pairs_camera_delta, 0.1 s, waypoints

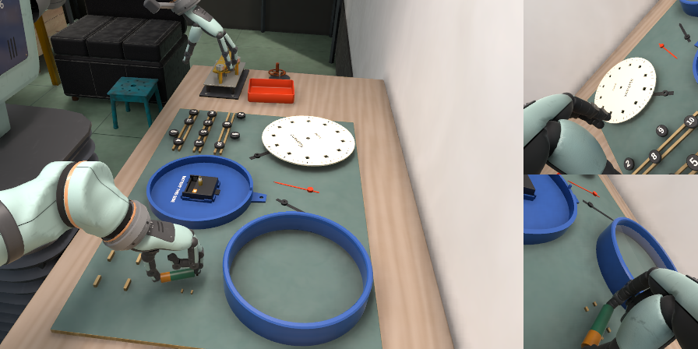R -126 144 605, -3 80 60, 97 -13 21, 30, tips 13 10 104, 13 68 106, 5 37 60. L -115 -242 884, -10 79 60, -99 -15 4, 81, tips 13 10 103, 18 -89 104, 3 -90 105. Base. Camera 520, 3 -80 -60

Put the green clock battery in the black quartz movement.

R: position x=+1 y=-27 z=-17 grip=-15 thumb thumb_x=+1 thumb_y=+14 thumb_z=-1 index index_x=+1 index_y=-13 index_z=-2 middle middle_x=+0 middle_y=+0 middle_z=-2 | L: position x=+0 y=+0 z=+0 rotation rx=+0.0 ry=-0.2 rz=+0.4 | base forward=+0 left=+0 turn_left=-0.1
